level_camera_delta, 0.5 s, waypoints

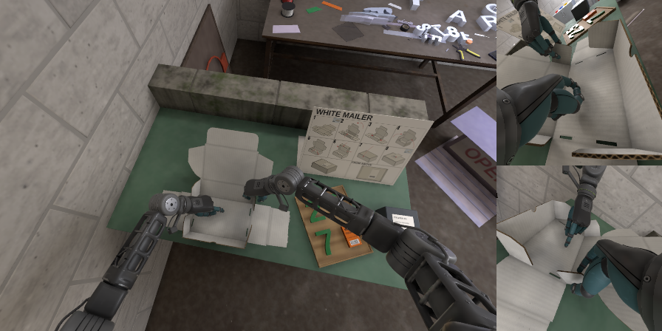R 22 810 218, 0 100 -7, -98 1 20, 15, tips 15 26 124, 15 68 125, 7 44 74, -10 40 65. L -171 865 176, -3 100 -1, -95 -3 -30, 0, tips 33 -78 95, 29 -110 121, 6 -40 64, -10 -38 59. Base. Head -5 66. Camera 1737, 0 91 41, 100 0 0

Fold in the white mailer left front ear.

R500500499500500500491t500507500i500493500m500500500r500500500 L496510497499499506500t500500500i495514504m500500500r500500500 B500500500
